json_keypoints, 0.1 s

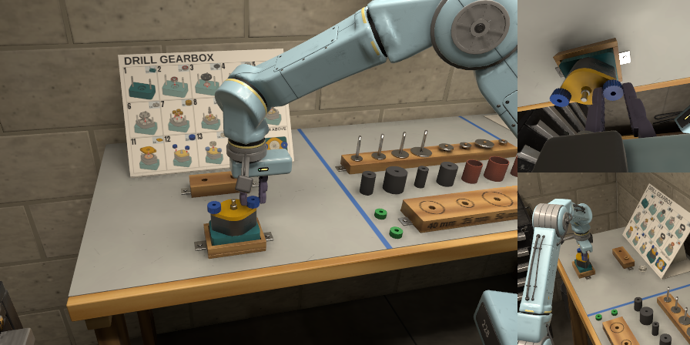R 630 -109 101, 0 0 -100, -93 -37 0, 23. Base. Camera 505 486 506, 15 -85 -50, -98 -18 1
{"arm": {"points": [629.5, -109.1, 220.7, 649.8, -100.9, 100.8, 609.7, -117.1, 100.7]}, "base": [0.0, 0.0, 0.000]}

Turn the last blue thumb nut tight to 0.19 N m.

{"arm": {"points": [630.4, -115.0, 220.7, 640.6, -116.1, 100.8, 620.8, -113.8, 100.7]}}
